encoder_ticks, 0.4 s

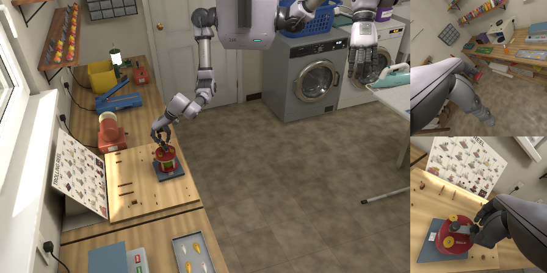R joints 19 -5 85 -41 -95 73, 514 -334 188, -1 1 -100, 19 -98 -1, 27, tips 16 25 124, 22 66 125, 5 66 125, -12 42 58, -27 39 53. L joints -23 142 75 -27 43 166, 592 425 635, 0 0 -100, -100 0 0, 96, tips 15 12 123, 26 -105 124, 5 -106 125, -16 -106 122, -40 -102 103. Torso joints 754. Base. Camera 1687 240 1127, -77 -24 -59, -24 97 -7
2268,1987,3010,1578,963,2880,27,16,25,124,22,66,125,5,66,125,-12,42,58,-27,39,53,1785,3667,2899,1745,2535,3941,96,15,12,123,26,-105,124,5,-106,125,-16,-106,122,-40,-102,103,754,0,0,2048

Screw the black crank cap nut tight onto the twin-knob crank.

2145,2087,3224,1905,1153,2337,30,15,24,125,23,68,125,5,69,125,-11,40,65,-27,37,59,1785,3668,2899,1746,2535,3941,96,15,12,123,26,-105,124,5,-106,125,-16,-106,122,-40,-102,103,754,0,0,2048
